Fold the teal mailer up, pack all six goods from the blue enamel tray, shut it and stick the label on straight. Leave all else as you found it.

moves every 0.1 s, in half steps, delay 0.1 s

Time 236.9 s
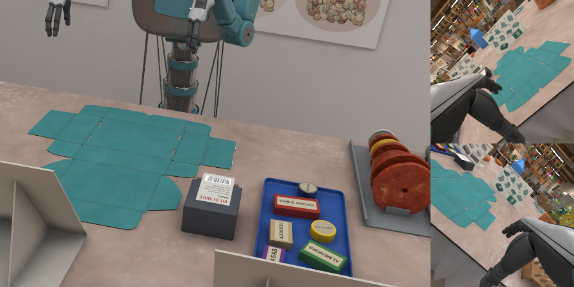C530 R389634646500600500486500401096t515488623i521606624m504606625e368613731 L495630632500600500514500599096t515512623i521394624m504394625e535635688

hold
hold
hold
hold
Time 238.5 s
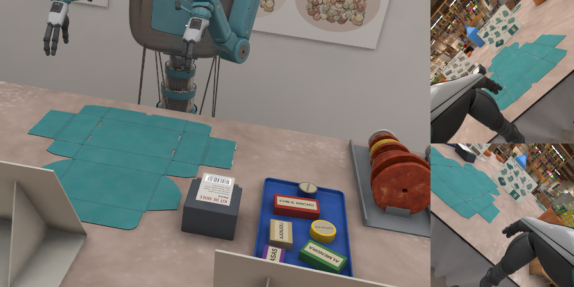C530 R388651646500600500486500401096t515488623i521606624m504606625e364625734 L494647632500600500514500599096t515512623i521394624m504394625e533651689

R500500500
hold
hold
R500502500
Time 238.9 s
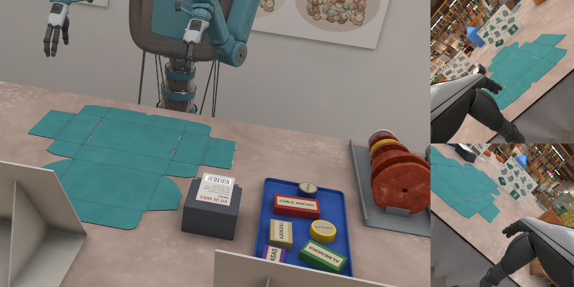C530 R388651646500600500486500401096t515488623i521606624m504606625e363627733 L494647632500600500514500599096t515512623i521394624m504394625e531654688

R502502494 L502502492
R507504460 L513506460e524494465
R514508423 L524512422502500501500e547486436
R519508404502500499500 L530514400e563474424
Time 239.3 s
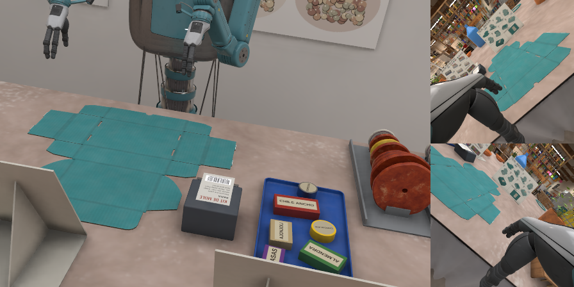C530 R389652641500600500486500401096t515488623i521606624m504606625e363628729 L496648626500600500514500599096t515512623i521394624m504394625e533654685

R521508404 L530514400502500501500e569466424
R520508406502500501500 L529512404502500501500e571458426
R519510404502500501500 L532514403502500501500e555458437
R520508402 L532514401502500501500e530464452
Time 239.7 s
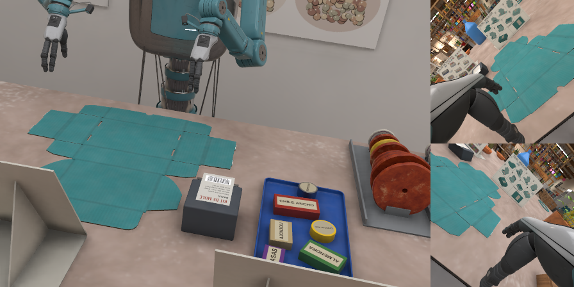C530 R394654620500600503486503401096t515488623i521606624m504606625e369632708 L502651605501600503514497599096t515512623i521394624m504394625e547647669

R519508404500500500500 L530514400e511468460
R518508405501500498500 L528512402500500500500
R519510404 L530514402500500500500
R519510404500500500500 L530514402500500500500
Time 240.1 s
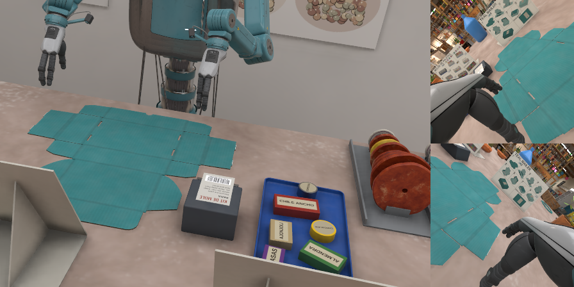C530 R398655599501600505486505401096t515488623i521606624m504606625e379631689 L509654584501600505514495599096t515512623i521394624m504394625e551639659

R518512405502500501500 L530516402500500500500
R518520407 L527522404500500500500
R517530411500500500500 L526534410500500500500
R512554429500500500500 L518556428500500500500
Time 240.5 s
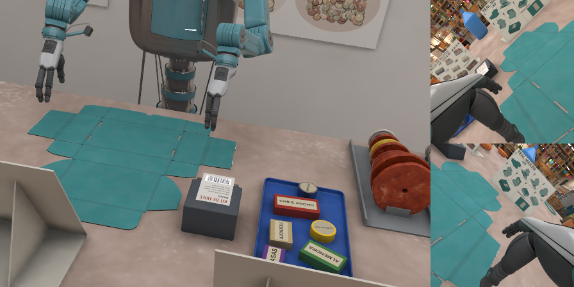C530 R402659579501600507486507401096t515488623i521606624m504606625e391625672 L516658563501600506514493599096t515512623i521394624m504394625e548629649

R508570450 L510572449500500500500
R503552474 L501552473
R500520492498500499500
L498502499
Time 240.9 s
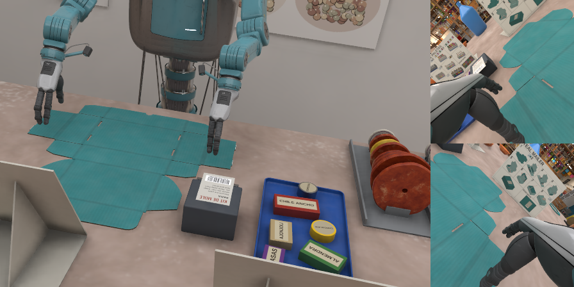C530 R403669570501600507486507401096t515488623i521606624m504606625e401619663 L518669554501600508513492599096t515512623i521394624m504394625e543621643

hold
hold
hold
hold
R499534498 L498534499
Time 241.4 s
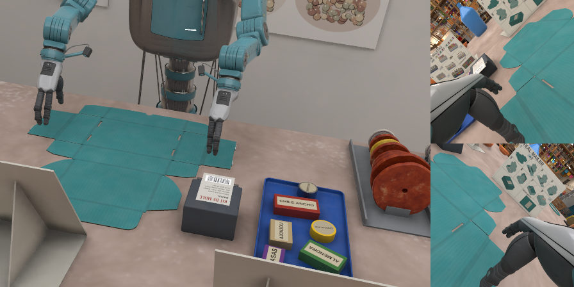C530 R403669570501600507486507401096t515488623i521606624m504606625e401619663 L518669554501600507513493599096t515512623i521394624m504394625e543621643

R499564498 L499564498
R501558498 L499558498
R501532498 L501532498
R500520500 L500522500
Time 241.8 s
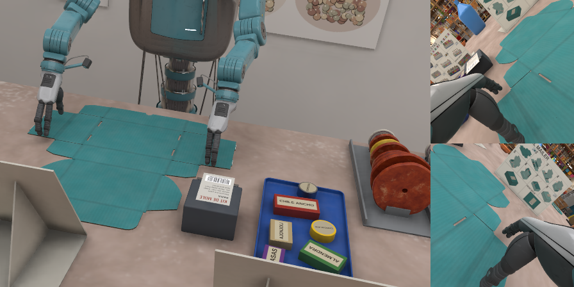C530 R403679570501600507486507401096t515488623i521606624m504606625e404619662 L518679554501600507513493599096t515512623i521394624m504394625e540621643

R500520500 L500520500
L500512500
hold
R499508502
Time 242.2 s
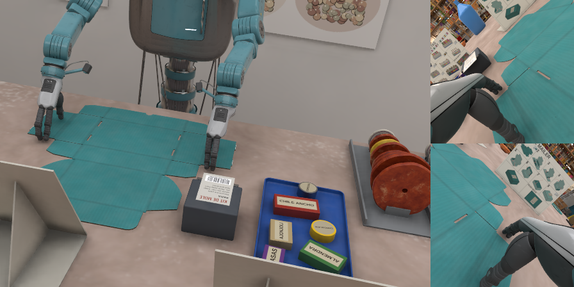C530 R403682569501600506486506401096t515488623i521606624m504605625e406618661 L518682553501600506514494599096t515512623i521394624m504394625e539620643

Rm500502500
hold
R500506508 L502506507m500498500
R502506515 L502504515
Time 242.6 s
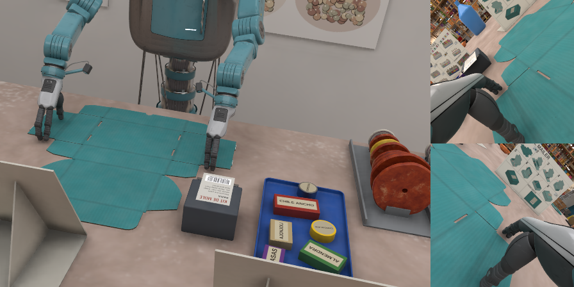C530 R403682569501600505486505401096t515488623i521606624m504605625e406619662 L518682553501600505514495599096t515512623i521394624m504395625e539620643

R503504519 L504504522
R503502526 L505502526
R505502547m501498501 L508502546m501503501
R510502569m501497501 L511502570
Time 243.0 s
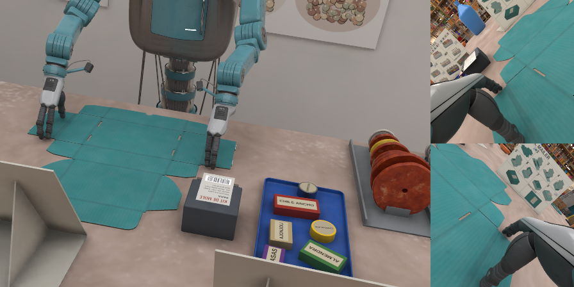C530 R404682573501600506486506401096t515488623i521606624m504609625e402624666 L518682557501600506514494599096t515512623i521394624m504391625e543626647

R511502584 L514502583
R511502586m500497501 L513502585m500503501
R511504584m500497501 L512502582
R511504584e464526567 L512502582
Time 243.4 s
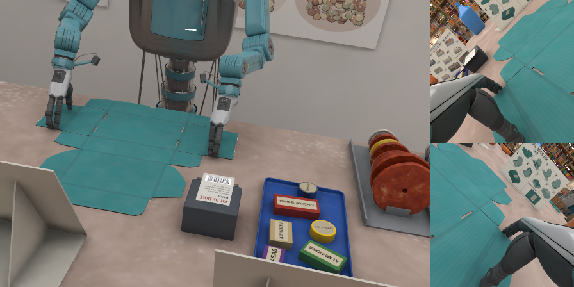C530 R406681589501600505486505401096t515488623i521606624m505608625e393636681 L520682573501600505514494599096t515512623i521394624m505393625e552640660

R513504585m500497501 L514504583
R512504582m499496500 L513504580m499502500
R509504563 L510502561
R505504541 L507502541m499503500
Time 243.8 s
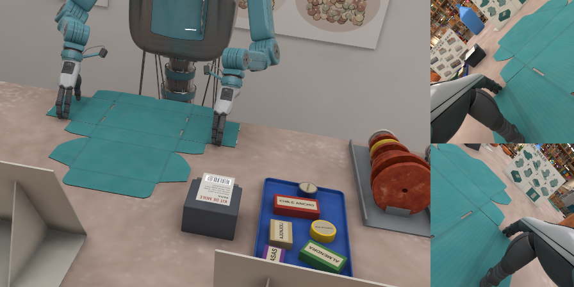C530 R408681606501600505486505401096t515488623i521606624m504607626e386641696 L523682590501600505514495599096t515512623i521394624m504393625e560647673

R504502530 L506504529e518504516
R503502528 L505502526
R503502518m500498501 L503502518m500502501
hold
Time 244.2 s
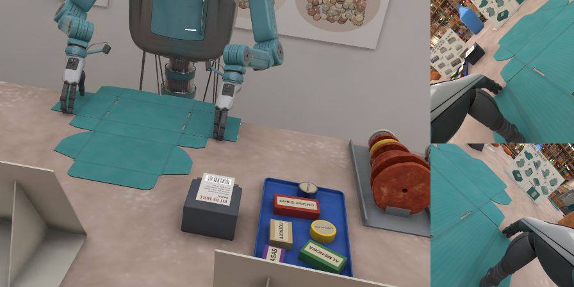C530 R409682613501600506486506401096t515488623i521606624m504606625e384642701 L524682597501600506514494599096t515512623i521394624m504394625e564649679

hold
Lm501502500
R499498502 L500502500504500501500
R499468502502492501500 L498490493508490508500
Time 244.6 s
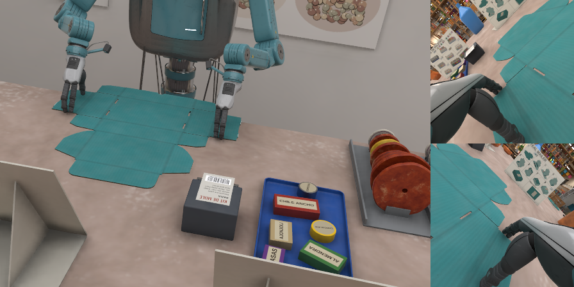C530 R409681614501600506486506401096t515488623i521606624m504606625e384643702 L524681598501600506514494599096t515512623i521394624m504394625e564649679

R501436504502482501500 L497478487514480516500m500501501
R515438519502474501500m500501500 L497472482515474521500
R533462538504468501500m500502499 L494474484515474521500m500499500
R542484549504464501500 L494476484515474521500m500499499
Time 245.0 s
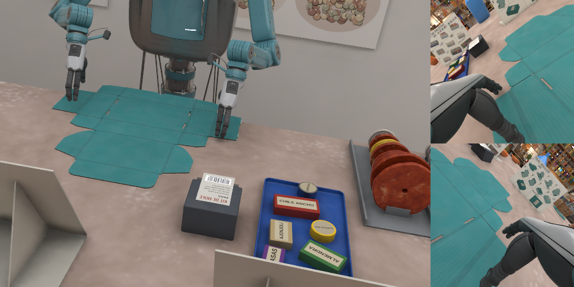C530 R411671617499600507501507400096t515488623i521606624m504605626e380639701 L523677595487598515500485599096t515512623i521394624m504395626e561648675

R544494550502464501500 L495478482516474523500
R547500549502464499500 L496478478516472523500m500499500
R547500549502464499500 L496478478515472521500
R547498549504464501500 L494480477515474521500
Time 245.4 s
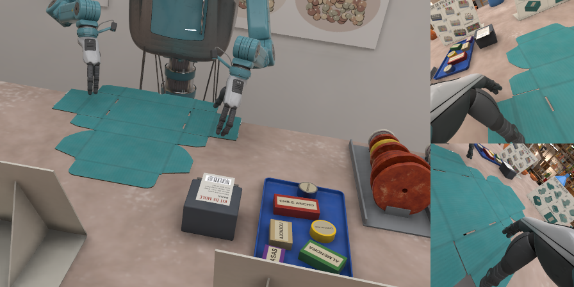C530 R421669628497600508528509404096t515488623i521606624m504606625e377638705 L521672591467592521484472595096t515512623i521394624m504394625e556646670

R547500547504464501500 L494482476515474521500
R548500545502466501500 L495484474515474521500e497482474
R550500545502466501500 L495486474515474521500e503480474
R548498545502464501500 L496488472514472523500e494482477
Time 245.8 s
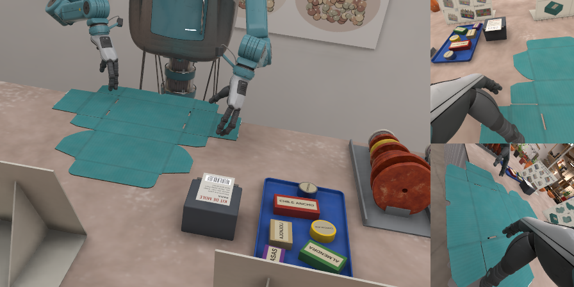C530 R431669638493599508551511415096t515488623i521606624m504606625e376638707 L519668586449583523472458586096t515512623i521394624m504394625e552643664

R548498543504464499500 L493490473514472523500e494482477
R551498541504466501500 L493492473515474521500e502482478
R553500540502466501500 L496494472515474521500e498484479
R551504539502464501500 L496494472514472523500e493484481
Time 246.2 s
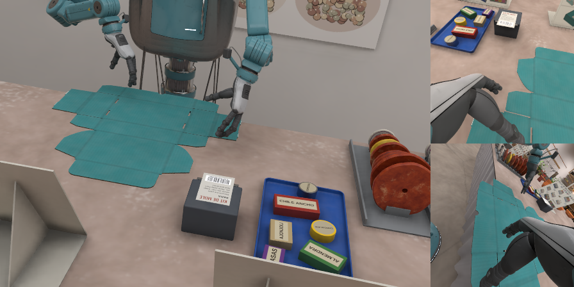C530 R442669647490599508572513432096t515488623i521606624m504606625e377639706 L517665580431570520464444574096t515512623i521394624m504394625e552639659

R550512537502464501500 L493494473514472523500e501482484
R546534528502470501500 L493498475515474521500e501484484
R538554519502478499500 L495500474515474521500e494488484
R522548510502488499500 L493500475514472523500e497488487
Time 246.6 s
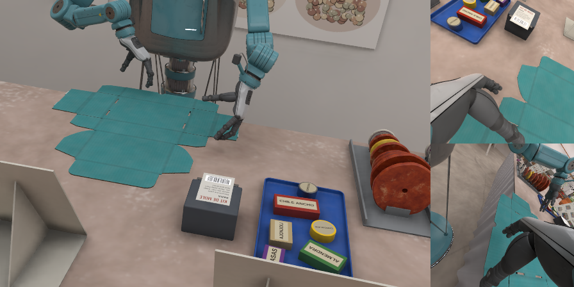C530 R452674655488599507586514451096t515488623i521606624m504606625e381641704 L515664574418556512461430559096t515512623i521394624m504394625e551635655

R508530502 L493500475514472523500e501486488
R502522501 L494500477515472521500e495488488
R498522499 L492502477515474521500e488492490
R498522499 L492506477515474521500
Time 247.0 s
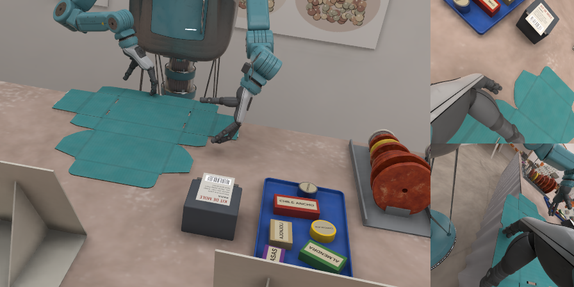C530 R454681655488599507588514454096t515488623i521606624m504606625e383643705 L513663568408540499463417543096t515512623i521394624m504394625e551632653

R498522499 L494506477517472521500
L493506481516472523500
R500506500 L493506481514474523500
R500502500m501500501 L493508481515474521500
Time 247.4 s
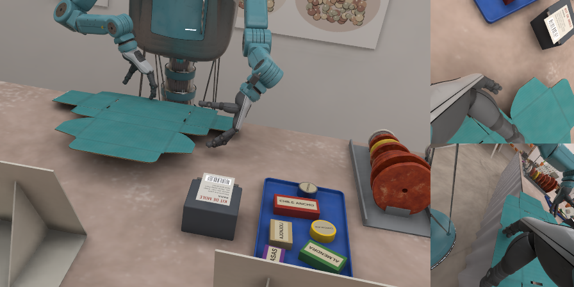C530 R454684655488599507588513454096t515488623i521606624m504607625e383643707 L512664563404525484472408525096t515512623i521394624m504394625e548631651

L490508483515474519500
L477508485512478516500
L462506487507486510500
L445504489503492505500
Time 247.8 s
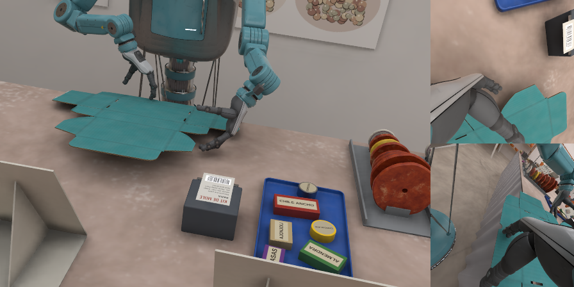C530 R454684655488599507588513454096t515488623i521606624m504607626e383643707 L508665559406514470481402512096t515512623i521394624m504394625e545630650

L435502488
L428502490500500500500
L434502490
Rm500499500 L460502495
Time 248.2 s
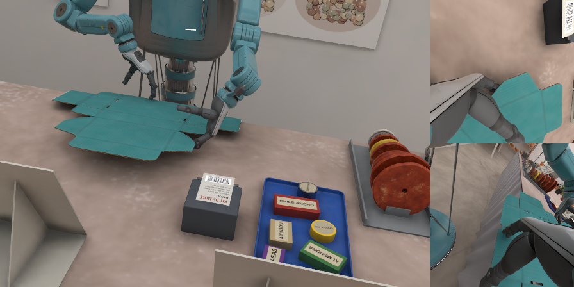C530 R454684655488599507588513454096t515488623i521606624m505607626e383643707 L494666556406513468483402511096t515512623i521394624m504394625e538627648

L486500498
Rm499499500
hold
R500498500
R499488498
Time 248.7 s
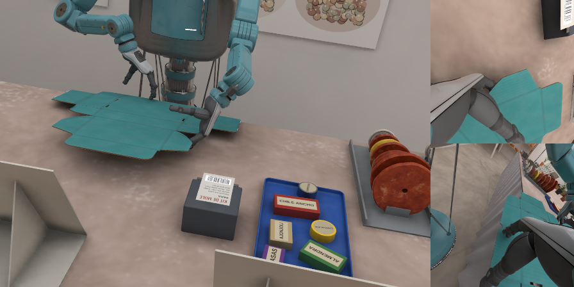C530 R454684655488599507588513454096t515488623i521606624m504606625e383643707 L491666556406513468482402511096t515512623i521394624m504394625e535625647

R500474494499500502500
R502466486493498502500
R507462475485496502500
R512468458476494504500
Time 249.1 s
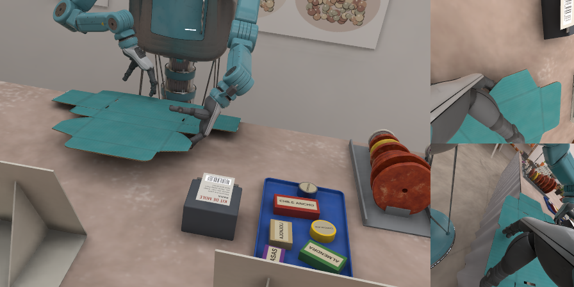C530 R454680654487599505588513454096t515488623i521606624m504606626e383643704 L491666556406513468482402511096t515512623i521394624m504394625e535625647

R516478442467492505500
R521488433465490507500
R522496431463490506500
R523500432463490506500
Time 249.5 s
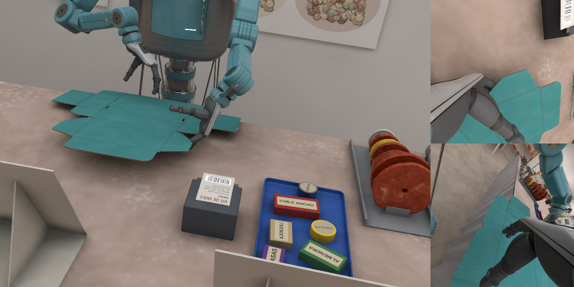C530 R457674641484597483590507457096t515488623i521606624m504606626e386643699 L491666556406513468482402511096t515512623i521394624m504394625e535625647

R522502431463490506500
R522504431463490506500 Li500501500
R519508433463490506500
R514528442463490506500
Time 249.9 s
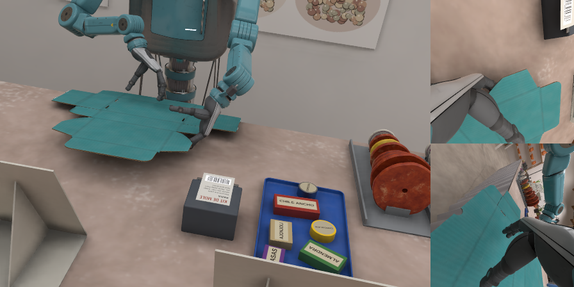C530 R462675625482588456593500463096t515488623i521606624m504606626e391644695 L491666556406513468482402511096t515512623i521394624m504394625e535625647

R509546455465490507500
R505546476476494504500
R500536494 L499498502498500499500
R498524501 L501490513487504501500
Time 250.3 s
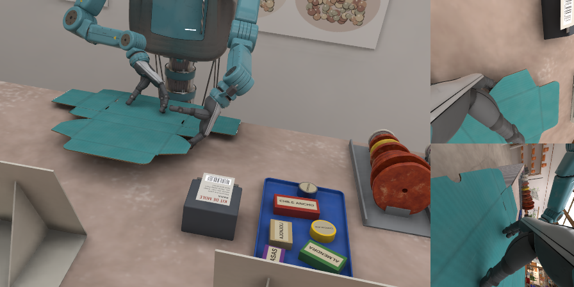C530 R464682615483574435595496469096t515487623i520606624m504606626e394646698 L491666556406513468482402511096t515512623i521394624m504394625e535626647

L500482523474508503500
Rt503501501i502500500 L501476532466510503500e518566555
Rt504501501i503500500 L502472538464510502500e534560555
L501472540463512500500e545552554
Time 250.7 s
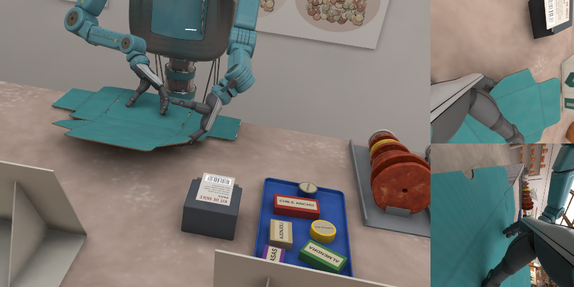C530 R464682615483574435595495470096t512487622i519606624m504606626e395647698 L491662560405508471484405528096t515512623i522393623m504394625e537635655

Rt505502501i504500500 L501474542463512500500i499503501e550542550
Rt506502501 L500478544465512500500i499505501e553534546
Ri504500500 L500480546465512500500i499506502m499502500e554526544
Rt506503501i504500500 L497486547466512497500i498508502m499503500e542522543
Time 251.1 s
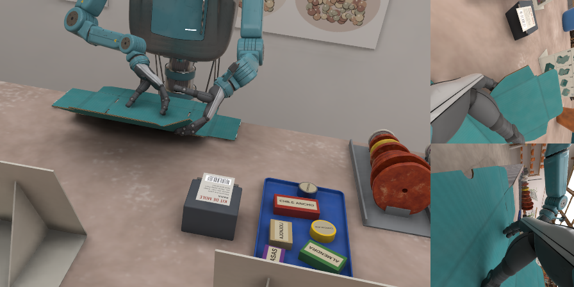C530 R465682615483574435595495470096t513486622i520606624m504606626e394647698 L491656569403502478486417554096t515512623i522394624m505391625e547644665

L495490546466512495500i498511503
Rt506504502 L496494545466514495500i498509502m499504500
Ri504500500 L496498545464514494500i499509502
Rt506505502 L494500544465512492500i499509502m499502501
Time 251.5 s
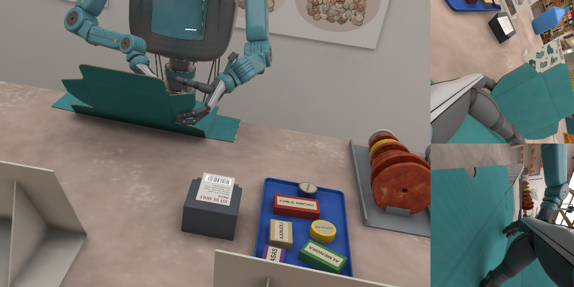C530 R464682614482574435595496469096t514486622i521605624m504606626e395647698 L491654580401501487489437577096t515512623i521398625m504394625e555650677

Rt506506502 L494504544465510492500i499509502
Ri503498500 L494506544465510492500i499510502
Ri503497501 L495508540467508491500i499509502m500499500
Rt506507503i503495502 L495508524479506494500
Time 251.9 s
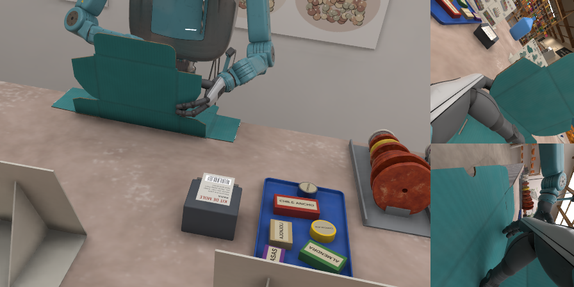C530 R464682614482574435595496469096t515486622i521606624m504606626e395646698 L491654589400505492491458590096t515512623i521402626m504395626e558652684

Ri502492503
Ri502491503 L498502499
Ri502490503
Rt505508503i502490503 L498504501499500498500
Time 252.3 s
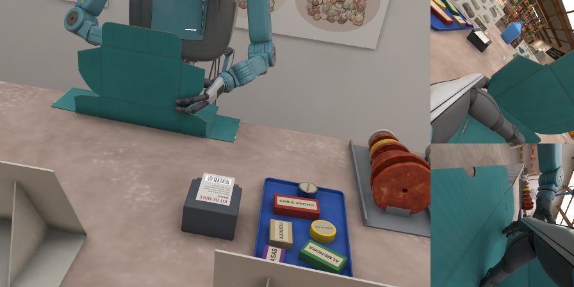C530 R464682614483574435595495469096t515486622i521604624m504606626e395646698 L491655592400507494492467594096t515512623i520406627m504394626e559653687

Ri502490503 L498508516487502496500i500503501
Ri502490502 L498512535473504494500i500502500
Ri502490502 L501516546464504494500
L503518549461502497500
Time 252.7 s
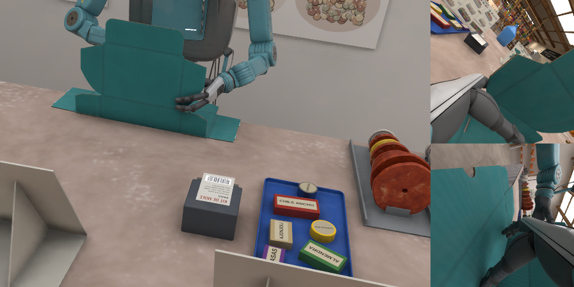C530 R465682614483574434595495470096t515487623i521602625m504606626e395646698 L490656596401508495493477597096t515512623i520406627m504394626e560654691

L505522549461500499500i500502501
L505526549461500499500i501502501
L505532549461500499500e461512556
Rt505507502i502492502 L501536548461498499500i501501500e460510547
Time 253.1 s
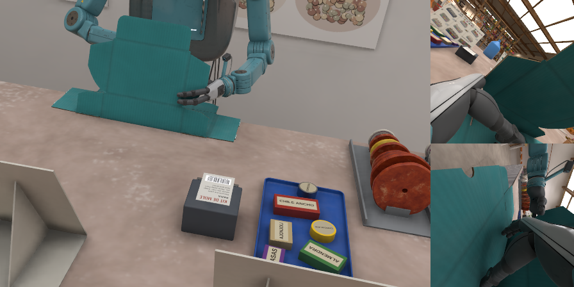C530 R465682615483574434595495470096t515488623i521600626m504606626e394646698 L492661608401508493493509599096t515512623i521405627m504394626e556657706

L500540544461498499500
Ri502493501 L500542537463498498500i500501500
Rt505506502 L499528525478498498500i499500500
Ri501494501 L497512510492500498500
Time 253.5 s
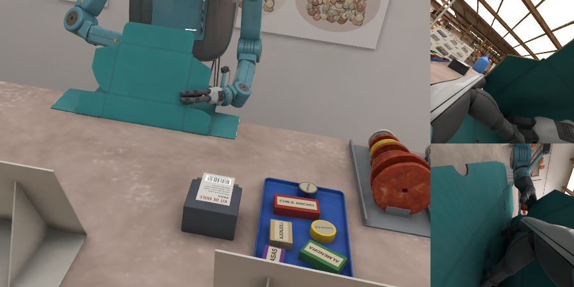C530 R465682615484574434595495470096t515489623i521598626m504606626e394646698 L493667616401505489492533594096t515512623i522403626m504394626e548658711

Rt505505501
Rt505504501 L497502497501500498500
L496490484513500499500
L494476469525502499500
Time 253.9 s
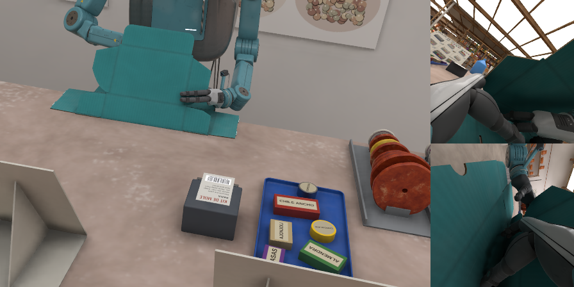C530 R465682615484574434595495470096t515489623i521597626m504606626e394646698 L493668617401505489492536593096t515512623i521402626m504394626e547658711

Rt505504501 L495470459533502501500
Rt505503501 L494472455537500502500
L495474451539500503500
L496476447537500502500
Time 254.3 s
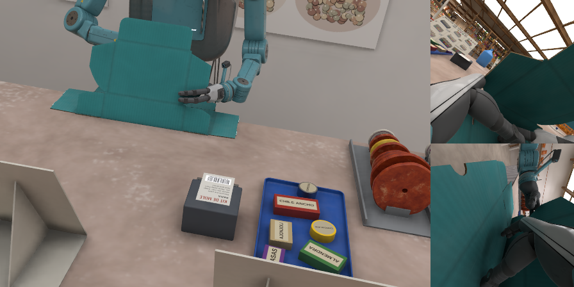C530 R465682615484573434595495470096t515489623i521597626m504606626e394646698 L492662610400505492493515599096t515512623i520403626m504394626e556657706

L497480445537500502500e570466420
L496484447536498504500e563460418
Rt505503500 L502490449535496508500e542464433
L505496452534494512500i500499500
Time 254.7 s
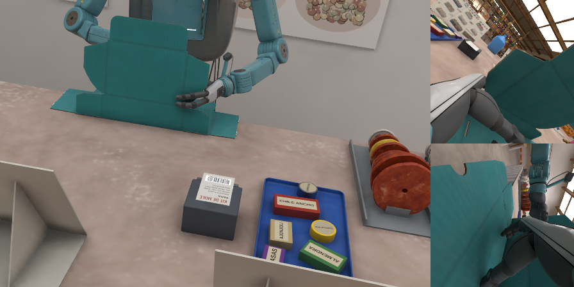C530 R465682615484573434595495470096t515489623i521597626m504606626e394646698 L491657599400505494493488599096t515512623i520403626m504394626e571650690

Rt506503500 L506500456536494512500
L508502457536494512500i501500500
L508506457534492514500i501500500
L508510458532490513500i500494499
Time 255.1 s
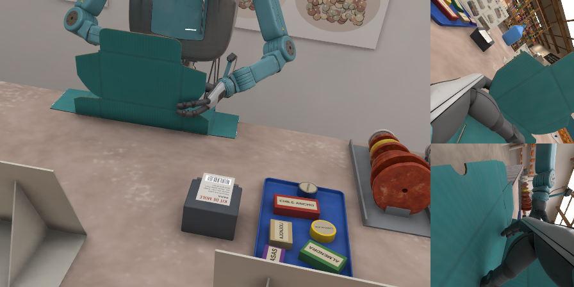C530 R465682615483573434595495470096t515489623i521597626m504606626e394646698 L492656590400498490492462592096t515512623i521402626m504394626e573645680

L507512460532490511500i500492498
L507514460534490512500
L508520458534488512500i500497499
L508524458530488511500
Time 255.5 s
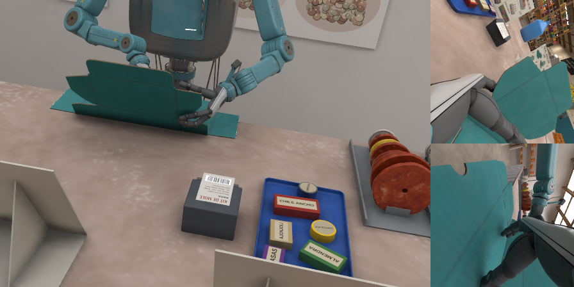C530 R465682615483573434595495470096t515490623i521597626m504606626e394646698 L494658581402491482491440580096t515512623i521395625m504394626e570644674

L505516474519492505500
L503506490
hold
hold
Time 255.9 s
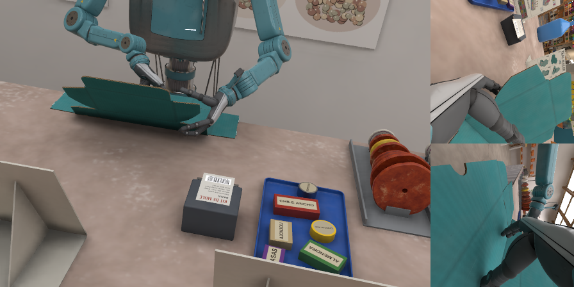C530 R465682615483573434595495470096t515490623i521597626m504606626e394646698 L495661575404489475490429569096t515512623i521395624m504394626e567643671

hold
hold
L501504496
hold
hold
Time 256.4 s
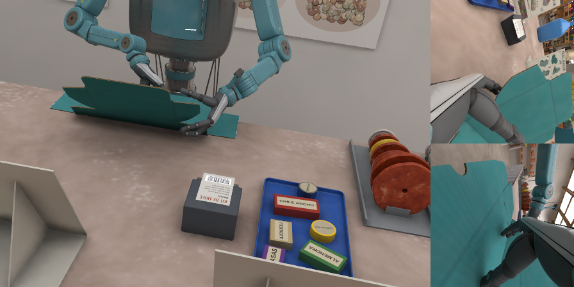C530 R465682615483573434595495470096t515490623i521597626m504606626e394646698 L495662575404489475490429570096t515512623i521395624m504394626e567643671

hold
hold
hold
Rt506503500
Ri501495501
Rt505503501
hold
Rt504503501
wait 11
L508506500490508491500
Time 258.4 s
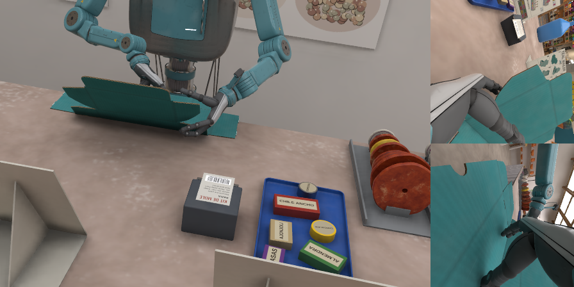C530 R465682615483574434595495470096t515490623i521597626m504606626e394647698 L495661575404489475490429570096t515512623i521395624m504394626e567643671

L518510503482518482500
L524510503479522478500
L524510503477522477500
Ri502496501 L524512505477522477500
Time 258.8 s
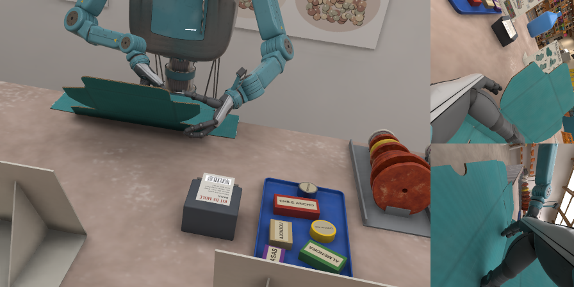C530 R465682615483574434595495470096t515490623i521597626m504606626e394647698 L499663577401500488491440579096t515512623i521395624m504394626e569642670

L526514505479522478500
L525516507479522478500
L520516510477522477500
L517518513477522477500
